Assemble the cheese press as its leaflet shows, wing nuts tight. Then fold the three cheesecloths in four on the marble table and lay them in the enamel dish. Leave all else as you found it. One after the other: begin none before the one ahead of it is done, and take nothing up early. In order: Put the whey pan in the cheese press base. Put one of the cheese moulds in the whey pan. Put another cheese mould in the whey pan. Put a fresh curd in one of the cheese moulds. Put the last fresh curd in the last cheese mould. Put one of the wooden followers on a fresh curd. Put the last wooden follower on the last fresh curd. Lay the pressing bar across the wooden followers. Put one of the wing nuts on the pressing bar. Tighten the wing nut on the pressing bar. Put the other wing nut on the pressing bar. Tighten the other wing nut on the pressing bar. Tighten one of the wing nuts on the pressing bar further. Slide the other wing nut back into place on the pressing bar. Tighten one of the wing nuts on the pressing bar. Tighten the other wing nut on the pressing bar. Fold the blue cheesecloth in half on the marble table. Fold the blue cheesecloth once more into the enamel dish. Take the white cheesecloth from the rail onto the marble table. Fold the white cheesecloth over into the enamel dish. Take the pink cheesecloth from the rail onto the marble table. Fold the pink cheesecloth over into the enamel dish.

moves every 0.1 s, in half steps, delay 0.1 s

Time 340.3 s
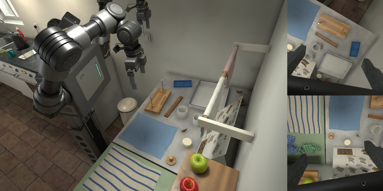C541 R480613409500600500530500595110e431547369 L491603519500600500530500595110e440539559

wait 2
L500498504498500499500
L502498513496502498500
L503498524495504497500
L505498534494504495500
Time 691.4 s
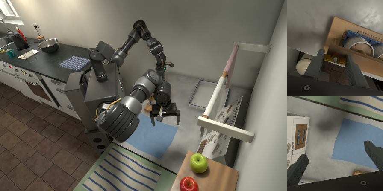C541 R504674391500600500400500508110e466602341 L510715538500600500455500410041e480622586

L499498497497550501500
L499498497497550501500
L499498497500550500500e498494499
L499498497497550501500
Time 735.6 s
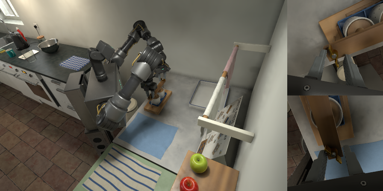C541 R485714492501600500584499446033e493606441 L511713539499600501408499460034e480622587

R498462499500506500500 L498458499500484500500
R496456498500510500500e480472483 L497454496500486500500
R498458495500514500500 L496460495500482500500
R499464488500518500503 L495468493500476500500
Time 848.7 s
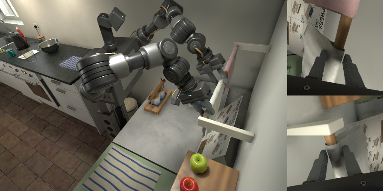C541 R545631364550581469432559543030e456566360 L573630407550581469568441457032e527570490

R500500500500500500497 L500500500500500500497
R499500502
R499500502500500500497e499492506 L500500500500500500497
Re499492506
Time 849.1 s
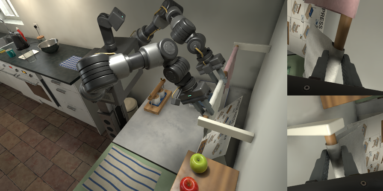C541 R545630364550581469432559543022e456566360 L573631407550581469568441457023e527570490

R500500500499500502497 L500498500500500500497
hold
R500500500500500500497 L500500500500500500497
hold
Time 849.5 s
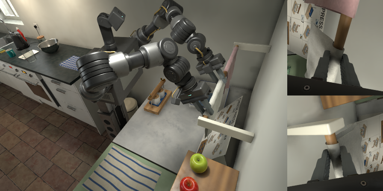C541 R545630364550581469431559543021e456565361 L573630407550581469569441457021e527570490

L500500500500500500497
hold
hold
hold
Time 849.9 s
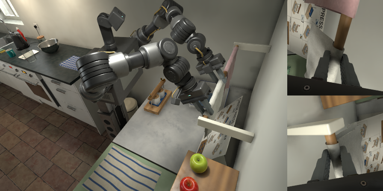C541 R545630364550581469432559543021e456565361 L573630407550581469569441457021e527570490

hold
R497498501 L499498502
R496496503 L496496503
R495494504 L496494503
R494492503 L495492504500500500497
R493490505 L494490503
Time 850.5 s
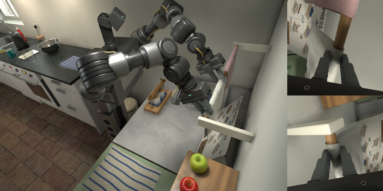C541 R545630364550581469432559543020e455565361 L573630407549581469569442457020e527569490

R493488505 L493488505
R492488507500500500497 L493488505
R492486507 L493486505499500497497
R492486507 L493488505
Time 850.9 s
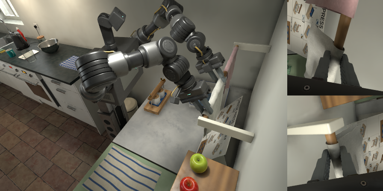C541 R544629364549581469431558544020e455564361 L572629408549581469569442457020e526569491

R492488507498500499500 L493488505
R493488505 L493488505
R494492503500500500497 L494490503500500500497
R496496503500500500497 L496496503500500500497
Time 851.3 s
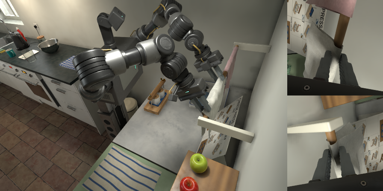C541 R543627365550581469432559543016e454563361 L570626409550581469568441457016e526567491

R497496501500500500497 L499498502500500500497
R497496501500500500497 L498496504500500500497
R496496503500500500497 L496496503500500500497
R498498504500500500497 L496498503500500500497
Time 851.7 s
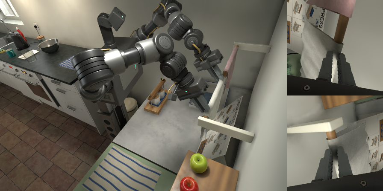C541 R542626365550581469432559543010e453563361 L570626409550581469568441457010e526567492

hold
R500500500500500500497 L500500500500500500497
hold
hold
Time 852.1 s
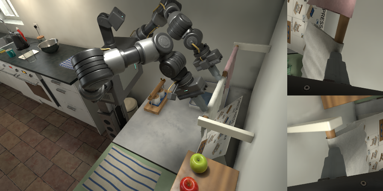C541 R542626365550581469432559543000e453563362 L570626409550581469568441457000e526567492

R500500500
R499498502
hold
hold
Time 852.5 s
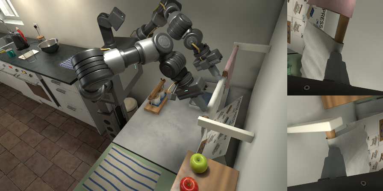C541 R542626365550581469432559543000e453563362 L570626409550581469568441457000e525567492

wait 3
R496496503500500500506 L496494503500500500506
R493490505500500500511 L493488505500500500511
R486478509 L486478509
R480468512500500500510 L481470515500500500514
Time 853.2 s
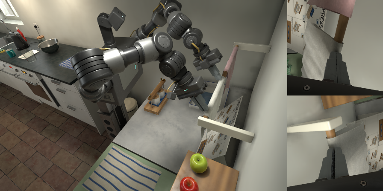C541 R542625366550581469432559543010e452562362 L569625409550581469568441457006e525566492

R475466514498496499500 L476468519501504498500
R472472515496492498505 L477474522499508497506
R474486511493486496500 L480486521499514493500
R475502505489480494504 L484502521498520490503
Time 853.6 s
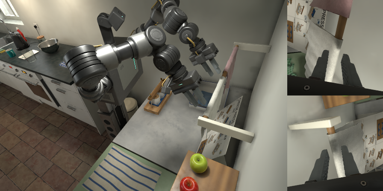C541 R537619368551580469431560541026e448560362 L565619413550580467566440455026e524562497

R477518501486474493500 L491518522499526486500
R476524499487470491503 L492524523498530483504
R476528499487468491500 L490528524498532483500
R473528499487468491504e454532458 L490528524499532484503
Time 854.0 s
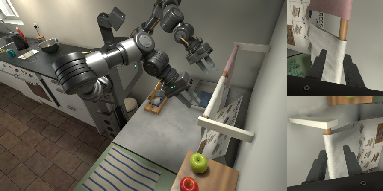C541 R532622369561574473429567521033e438565353 L563622418551574456549433445033e531561510

R473528499484468492500 L490528524499532484500
R475526500484470492504 L491528525498532483504e528508551
R476528499485468490500 L491528525498532483500e529512552
R476528499487468491500 L490528524498532483503
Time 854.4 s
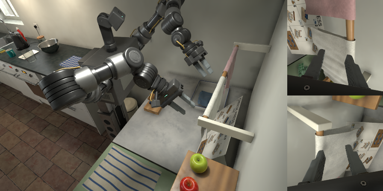C541 R527627369570568478430572501041e431570347 L561627422549568446531428438040e536562518

R477528497484470492500 L491528522499530481500
R479528498482472491504 L492528519499528481500
R485528499480474492500 L496526516500526478500
R489528499477478492500 L498528512501522476503
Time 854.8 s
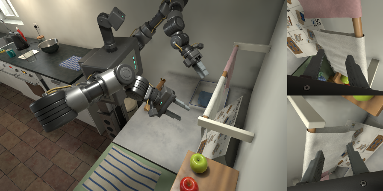C541 R522633368579560488439575476045e421584337 L559633427545560434505425434043e543568528

R496526498473480490500 L501526507503520472500
R499526497472482490503 L503528504504518471500
R499526497471484491500 L504526502505516469500
R497526496471484491500 L503526504505516469500e514520496
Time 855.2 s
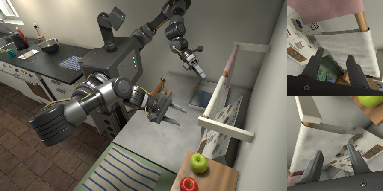C541 R521638368583554488447573456048e419590334 L559638428546554430484427433046e546571529

R499526497472482490500 L503526504503516468500e517524498
R499526497470482489500 L503526504503516468503e521530502
R499526497469482490500 L504526502503516468500e527538505
R501528498469484490503e478552486 L504526502504518471504e530544511
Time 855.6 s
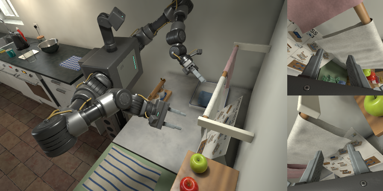C541 R521643367588546488458565436048e417599330 L560643429549546426461435434046e549576528

R501526498472484490500e471554487 L503528504504518471500
R500526500472482490504 L503528504503518468500
R498526499470482489500 L503526504503518468500
R499526497470482489500 L501526503503518468503
